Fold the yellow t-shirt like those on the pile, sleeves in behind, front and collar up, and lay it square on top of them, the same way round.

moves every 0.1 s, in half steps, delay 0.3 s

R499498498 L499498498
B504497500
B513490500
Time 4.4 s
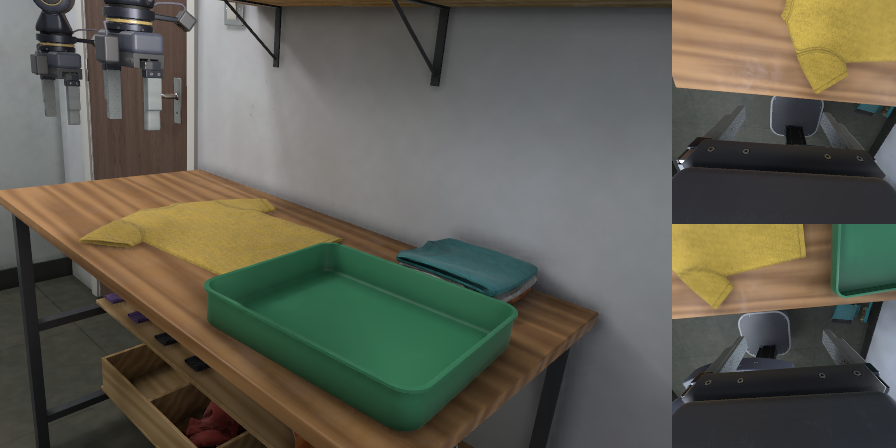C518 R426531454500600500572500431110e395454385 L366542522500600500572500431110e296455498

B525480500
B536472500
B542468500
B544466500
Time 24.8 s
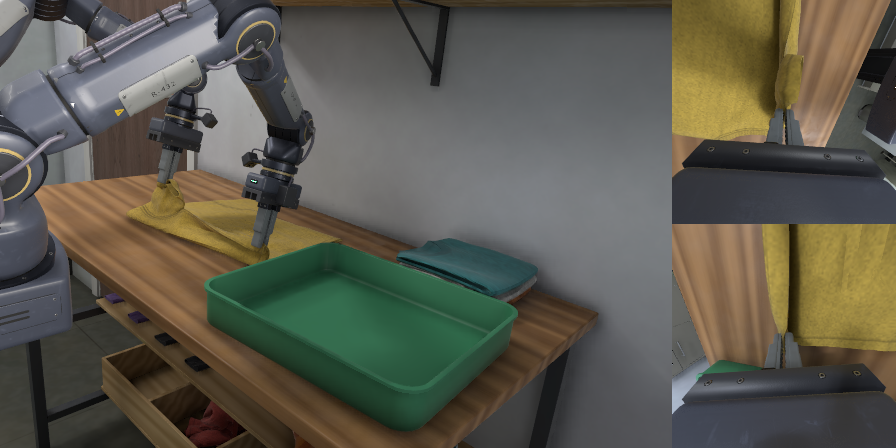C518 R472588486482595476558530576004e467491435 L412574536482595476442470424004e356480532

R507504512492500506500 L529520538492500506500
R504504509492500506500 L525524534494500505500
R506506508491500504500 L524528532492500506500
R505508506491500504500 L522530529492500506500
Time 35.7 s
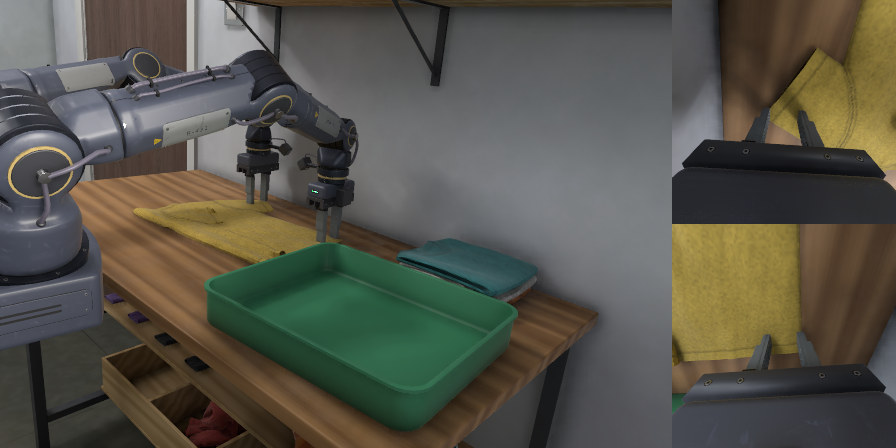C518 R504597529500600499561500580036e472514462 L456597594501600500440500420039e395518548

hold
R499506498500498500495 L499506498500500500495
hold
hold
hold
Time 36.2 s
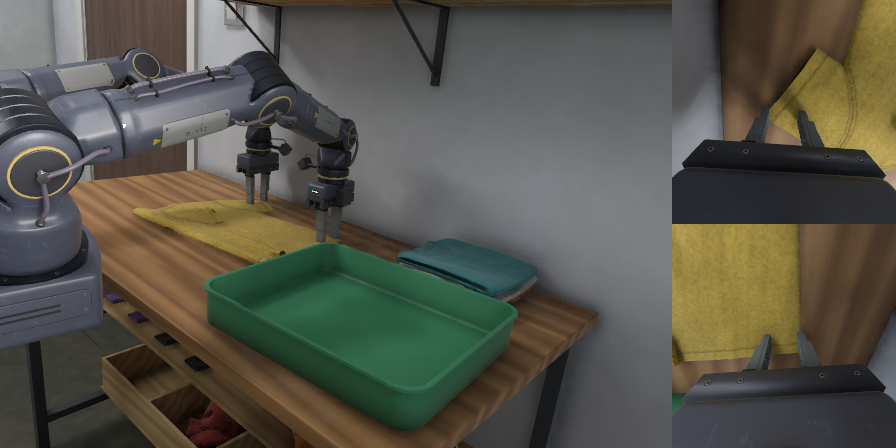C518 R504597529500600499560501580036e472515462 L456597594501600500440500420040e395519548

hold
L498504497
R498504497502500499497 L498504497500500500496
L498504497
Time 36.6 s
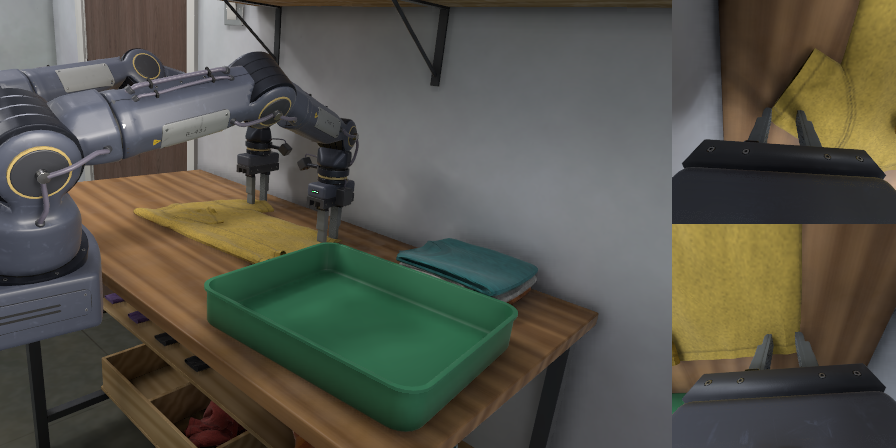C518 R504597529500600499560501580031e472515462 L456597594501600500440500420035e395519548

R496506495500500500496 L496504495500500500496
R495506494 L494504495
R495504494500500500496 L494506495500500500496
R494504492 L494506492
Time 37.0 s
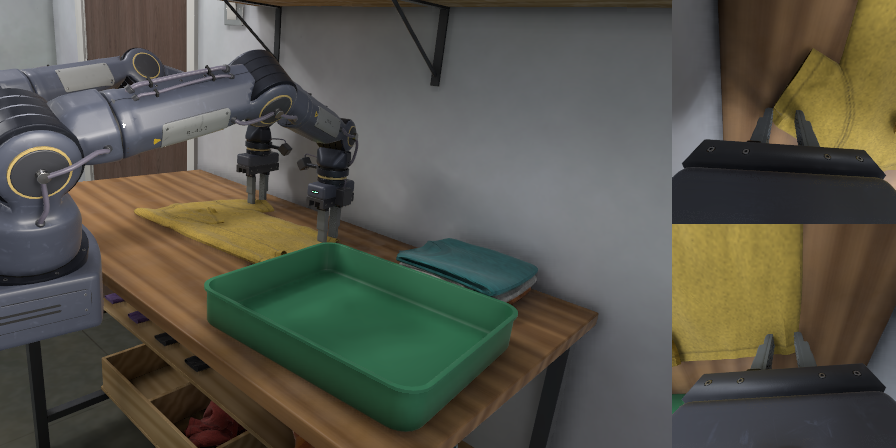C518 R504597529500600500560500580025e472514461 L456597594501600500440500420027e394518548

R495506494500500500497 L494504492500500503495
R495506494 L494504492
R495506494500500500496 L495506494500500500497
R494506492 L492506493
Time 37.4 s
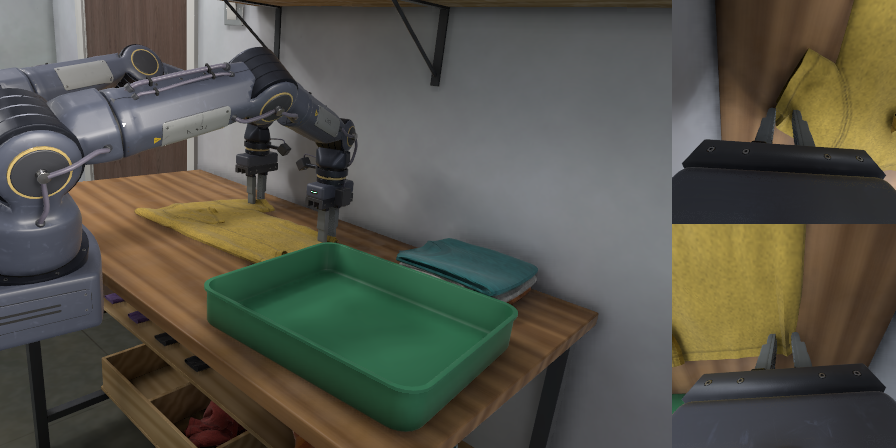C518 R503597528500600500560500580018e472513461 L455597593500600500440500420019e394517549

R495506494500500500496 L492504493500500500495
R495506494 L494504492
R495506494500500500497 L495506494500500500497
R494504492 L495506494
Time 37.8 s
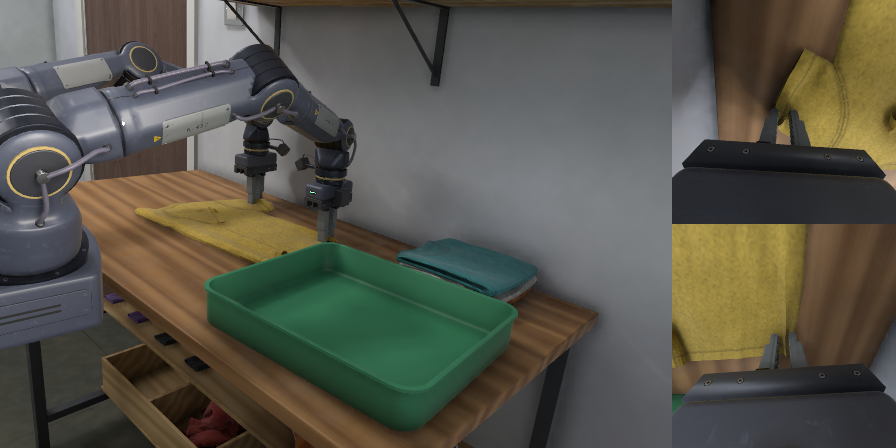C518 R503597527500600500560500580010e473512460 L455597592501600500440500420011e393515549

R494506492 L494506495498500501497
R494506492498500501497 L492504493
L492506493
R495506494 L494506492
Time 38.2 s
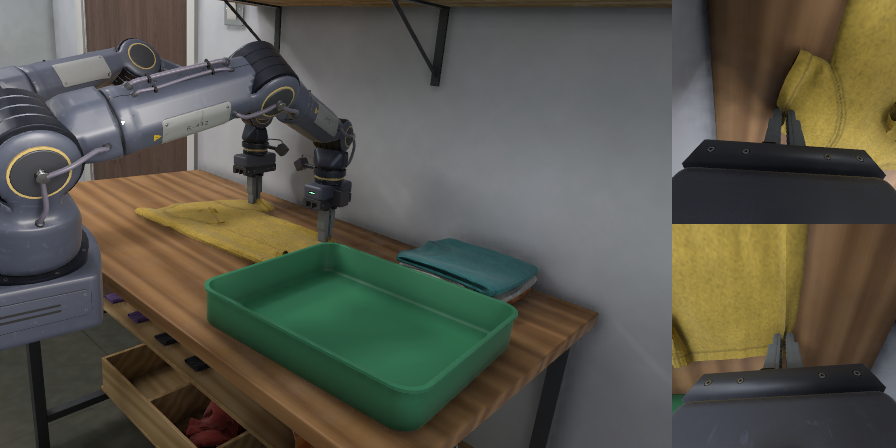C518 R503597527501600500560499580005e473511459 L454597591501600500440500420004e392514549

R494506492 L494506492
hold
hold
hold
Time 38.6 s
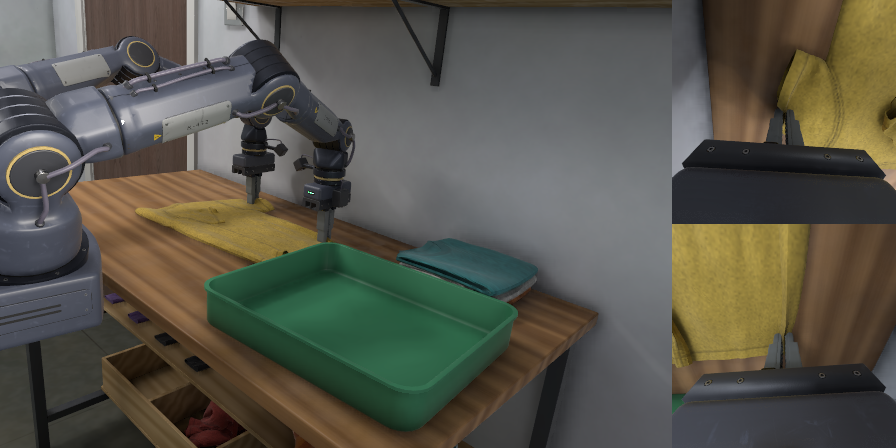C518 R502597526500600500560500580004e473510459 L453597590501600500440500420004e391512549

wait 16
R496502495502500499500 L494494495503500500500
R495498494503498498500 L491484492504502499500
R495496494505498496500 L490472487506500498500
R495492494506500495500 L489466486506500495500
R495488494506500495500 L488466484506500495500
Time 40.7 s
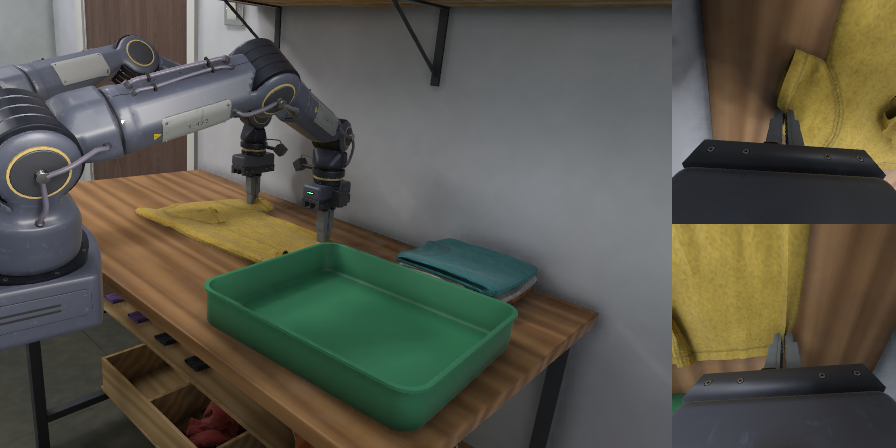C518 R502597526501600501560499580004e473509457 L453597590500600501440501420004e390509549

R495488494506500495500 L487464482506500495500
R496488495508500494500 L484462479508500494500
R495488494510500493500 L482462476508500494500
R494486492510500493500 L478464471508500494500
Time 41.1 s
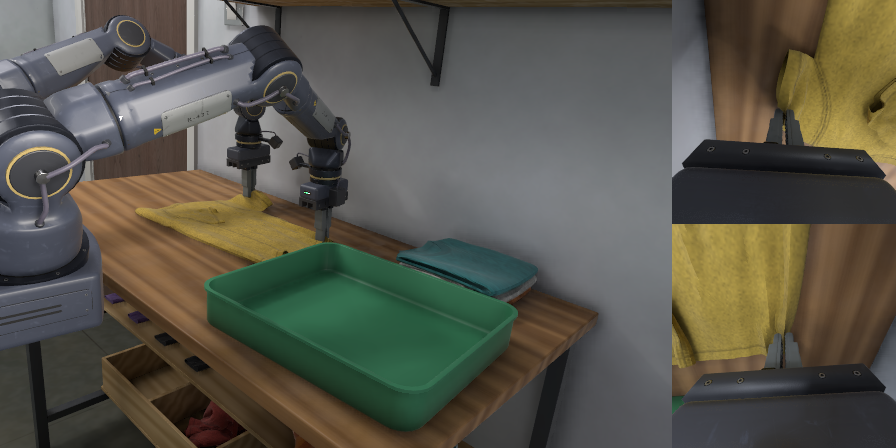C518 R501596525504600505560494580004e474504454 L451590587503600505440506421004e385499548

R494488492510500493500 L477464470508500494500
R494488492510500493500 L475464466510500493500
R493488490510500493500 L472468463510500493500
R492490489510500493500 L470472460510500493500
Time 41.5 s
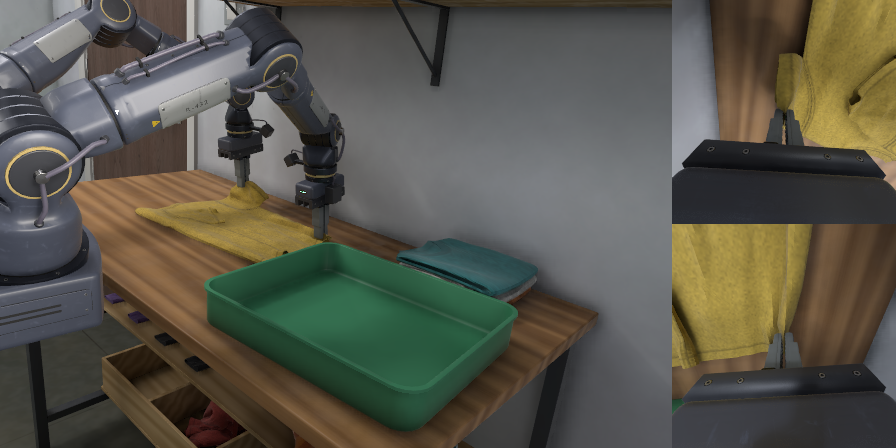C518 R500593524509599511559486579004e473498450 L447582582508599511440514421004e378486544

R492492489510500493500 L467478460510500493500
R492492489511500492500 L467482457510500493500
R492492489511500492500 L467486457510500493500
R490496487511500492500 L466492455511500492500
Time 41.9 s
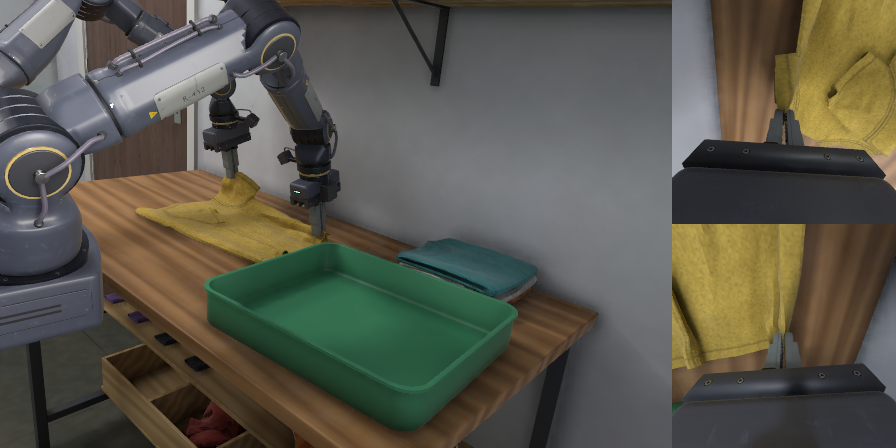C518 R499591522514597518558477578004e472492446 L441576574514597519441523423004e370475538

R493496488511500492500 L466498455511500492500
R492498489511500492500 L467504457510500493500
R492500489510500493500 L469508459510500493500
R492502489510500493500 L470514460510500493500
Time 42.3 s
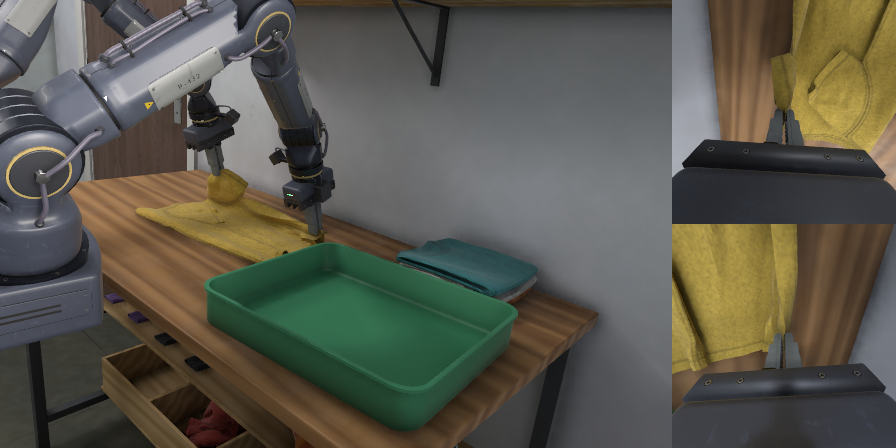C518 R497590520520595526557467576004e470486444 L434574565520594526443533425004e365466530

R493502490510500493500 L471516462510500493500
R493504490510500493500 L473522465511500494500
R494504492510500493500 L476524468510500493500e543492450
R494506492510500493500 L480526473508498494500e537500469
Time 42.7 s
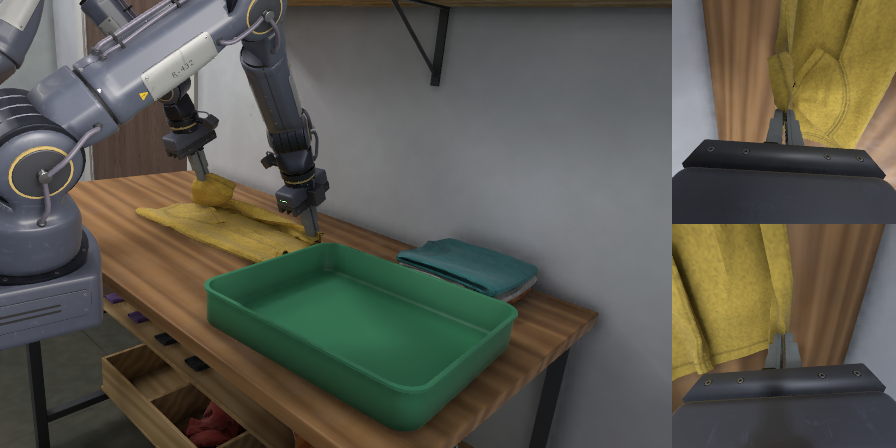C518 R496591518525591533555459573004e466482444 L428576557525591533445541428004e366461521

R494506495508500494500 L479526476508498494500e520508503
R494508495508500494500 L482528479508500494500
R494508495508500494500 L487528482508500494500
R492510493506500495500 L488528484508500494500
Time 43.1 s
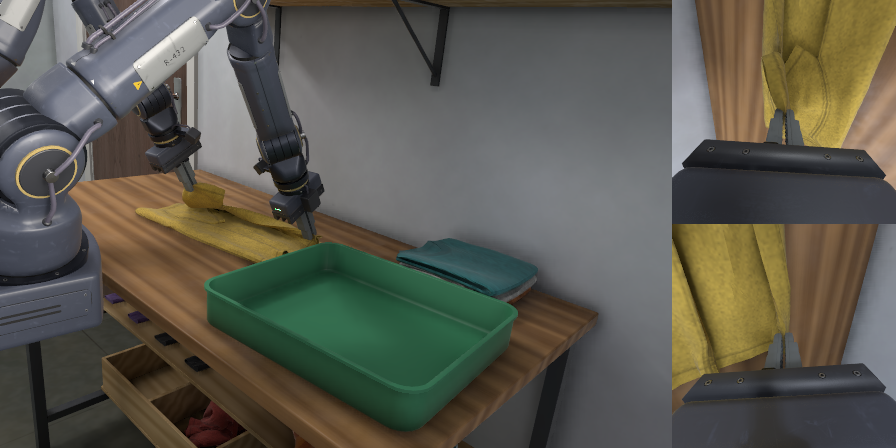C518 R495592516529587539552451570004e459478449 L423582550528588539447548430004e373461515

R496506495504500495500e421510565 L490526487505500494500
R499504496504500495500e431516557 L492524489505500494500
R500502497505500496500 L493522490505500496500
R502500496505502496500 L498514494503500498500
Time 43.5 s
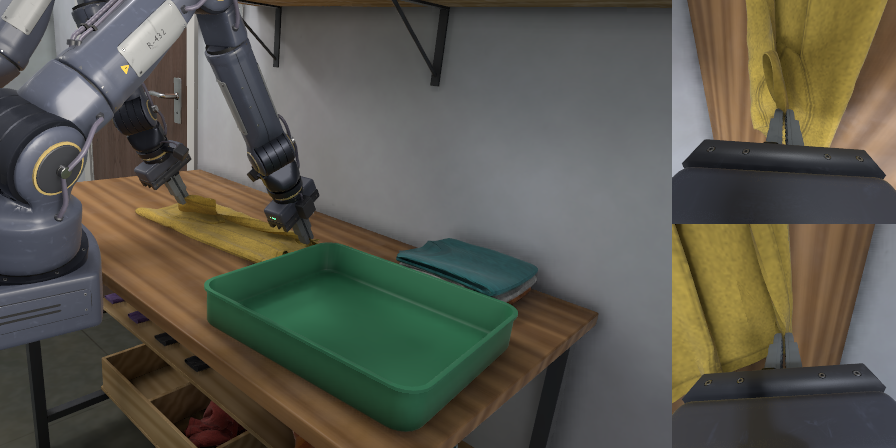C518 R493594515532584543550446567004e443478462 L420588546532584544449554433004e374466523

R500500497
hold
hold
hold
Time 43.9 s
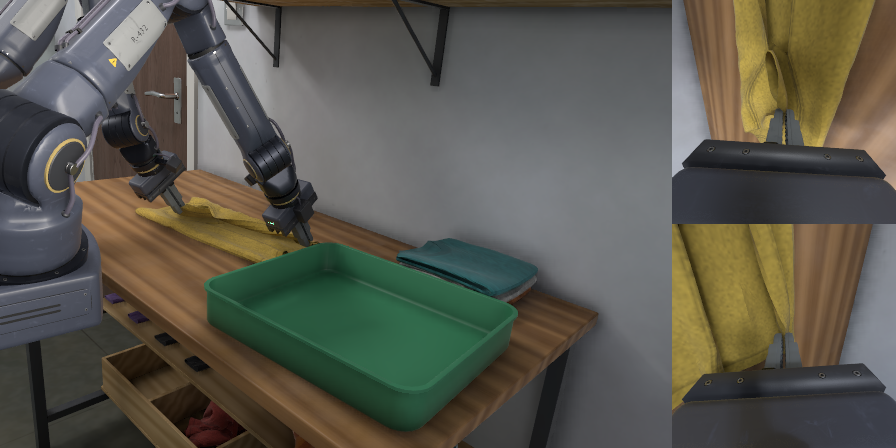C518 R493594515535582546549443565004e435480469 L419592545534582546450557435004e377469527

hold
R500500497
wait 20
R496498495 L496496495
R494496492 L494496492
R492496489 L493496490
R492498489500500500510 L493500490502500499510
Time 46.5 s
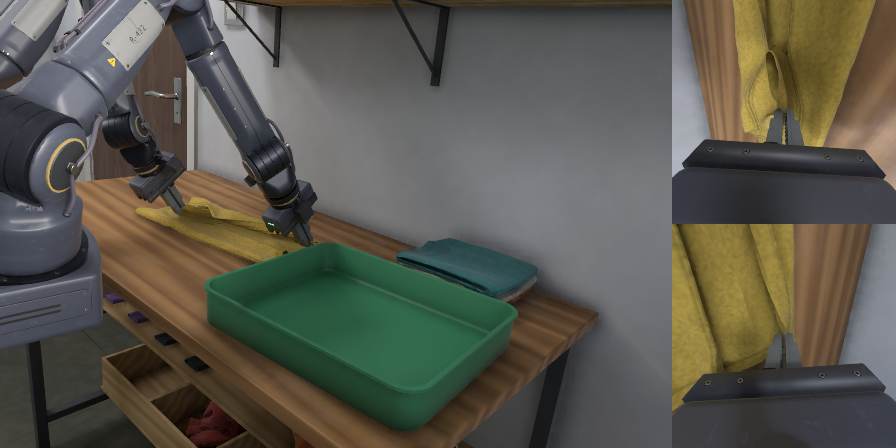C518 R493595515535582546549443565004e435480469 L419592545534582546450557435004e376469527

R494500492500500500508 L495500494502500499508
hold
hold
hold
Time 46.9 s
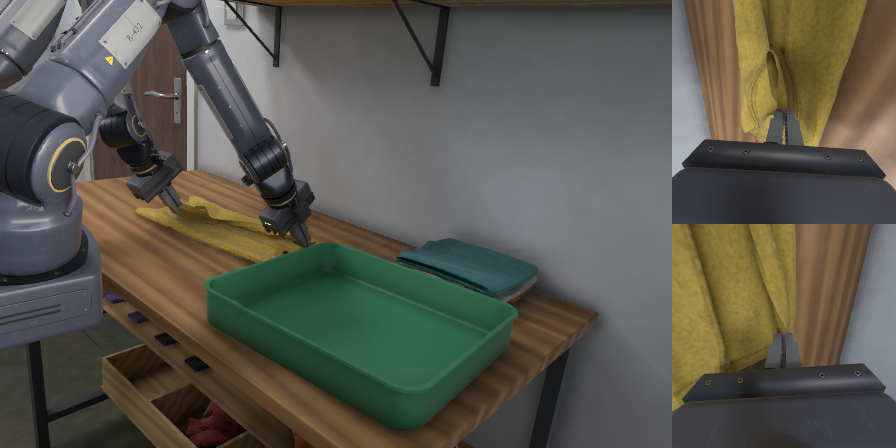C518 R492594513535582546549443565004e433480469 L417592544534582546451558435004e376469527

hold
R500498497500500500508 L500498497500500500508
hold
R498498497 L498496497
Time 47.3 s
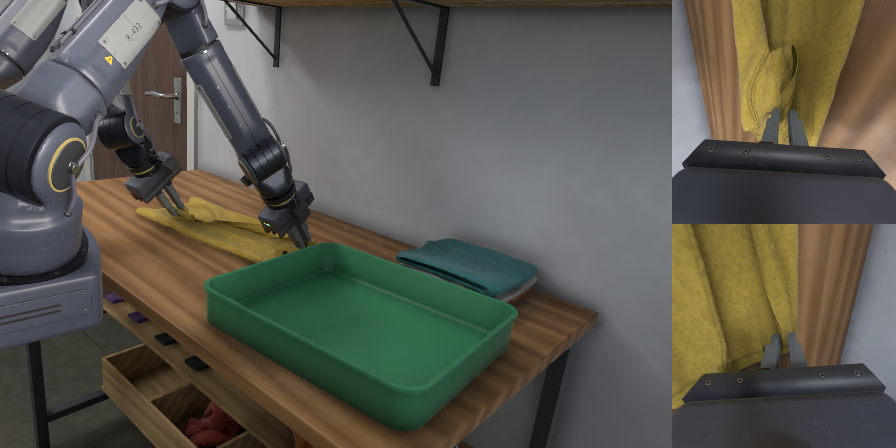C518 R492594513535582546549443565012e433480469 L417592544535582546451558435012e376469527

R495494494 L495494494
R490492490498500501500 L493492490498500501500
R489500488493500508500 L493492490494500505500
R493502490489500508503 L494496492490500507500
